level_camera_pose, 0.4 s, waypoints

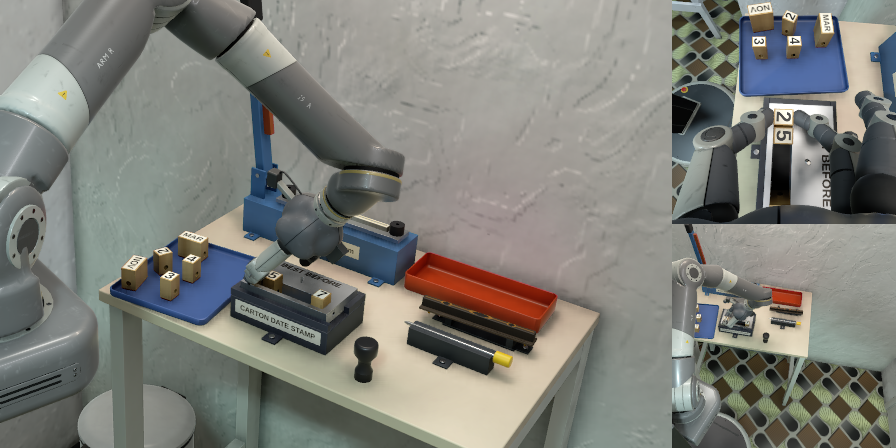R -52 811 1386, -53 78 33, 52 -2 86, 21, tips 0 -24 175, 30 95 176, 0 20 177, -30 96 176. Base. Camera 903, 3 46 89, 100 -7 0
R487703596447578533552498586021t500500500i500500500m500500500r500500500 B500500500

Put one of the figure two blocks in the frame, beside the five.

R487704596447578533552498586006t500507497m500491497r500499500
